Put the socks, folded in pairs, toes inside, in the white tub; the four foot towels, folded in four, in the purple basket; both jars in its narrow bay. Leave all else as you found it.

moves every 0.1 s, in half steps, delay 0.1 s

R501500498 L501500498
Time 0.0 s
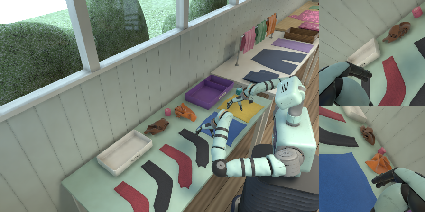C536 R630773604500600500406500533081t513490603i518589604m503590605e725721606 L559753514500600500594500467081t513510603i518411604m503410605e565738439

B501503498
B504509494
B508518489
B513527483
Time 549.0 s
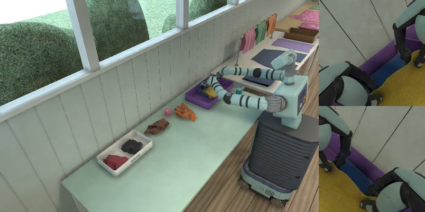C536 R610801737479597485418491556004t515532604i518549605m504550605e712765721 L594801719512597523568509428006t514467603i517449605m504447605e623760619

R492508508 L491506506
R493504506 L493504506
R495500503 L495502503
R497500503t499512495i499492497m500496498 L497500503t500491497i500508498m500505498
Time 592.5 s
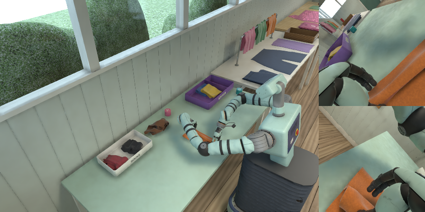C536 R589808552497600496433495426033t513518604i518563605m503565605e651768628 L550808588503600504435505424035t513483604i518437605m504435605e559772504

R502520499 L502520499
R502512499 L502512499
Ri500501500
Rt500497501 Lt500502500
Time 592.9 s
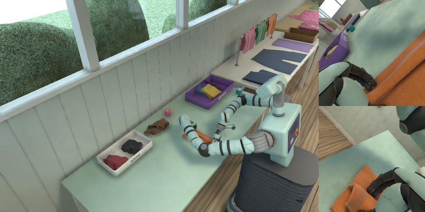C536 R589811552497600496433495426035t513516604i518563605m503564605e651770627 L550811588503600504435505424035t513484604i518436605m504436605e559774504

Lt500503500
Rt500500501i500498500m500497500 Lt500500501i500502500m500503500
Rt500505500i500496500 Lt500497500m500501500
Rt501511498i500492499m500495499 Lt501490498i500506499m500503499
Rt501516496i499490498m500494498 Lt501484496i500510498m500505499
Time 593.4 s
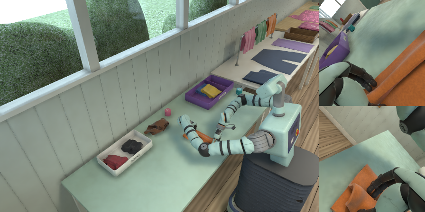C536 R589811552497600496433495426031t513518605i518561605m503562605e651770627 L550812588503600504435505424033t513483604i518438605m504437605e559774504

Rt501514496i499491498 Lt501485497i500510498m500505499
Rt501511497i500493498m500495499 Lt501489498m500505500
Rt501507498i500495499m500496500 Lt501493499i500506499m500504500
Rt501506499i500496500m500496500 Lt500494499m500504500
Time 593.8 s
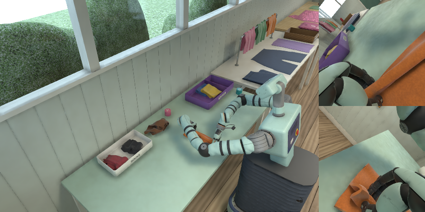C536 R589812552497600496433495426010t513531601i517552603m503556604e651770627 L550812588503600504435505424011t514469602i518447603m504443604e559774504

Rt501506499i500496500m500497500 Lt500494498i500506499m500504499
Rt501507498i500495499m500497500 Lt500493498m500504499
Rt501508498i500494499m500496500 Li499506499
Rt501508497i500493498 Li499506499m500503500
Rt501509497m500497499 Lt500493498m500503500
Ri500493498m500497499 Lt501492498i500507498m500504500
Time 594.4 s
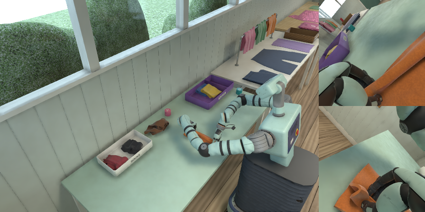C536 R589812552497600496433495426006t514532602i518550604m503551604e651770627 L550812588503600504435505424007t513467602i517449604m504447604e559774504

Rt501510497 Lt501491497i500507498m500504499
Li500508498m500504499
Rm500497499 Lt501491497m500504499
Ri499492497m501496499
Rt501510496 Lt501490496i499509497
Lm500504498
hold
R501500498 L501500498
R499488498 L499488496m500504499
R499474496 L497474495
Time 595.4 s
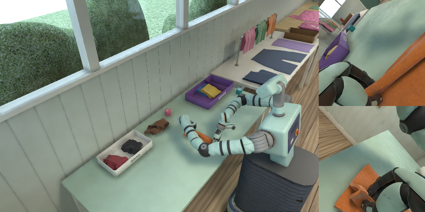C536 R589811552497600496433495426005t514533603i517550604m504550604e651770627 L550811588503600504435505424005t514467603i517450605m503449604e559774504

R498468494 L496468493
R496466493 L496466491t501489496
R493468489 L491466488
R490470486 L490468484
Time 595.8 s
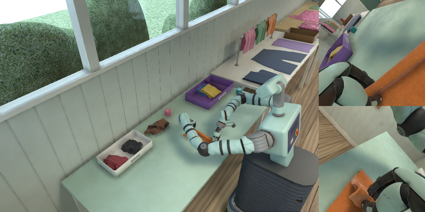C536 R588805551497600496433495426005t514533603i517550604m504550604e649766627 L549805587503600504435505424005t513467603i517450605m503449605e558771502

R487470481 L486470479i500509497
R486472479 L484474479
R492484486 L491484488
hold
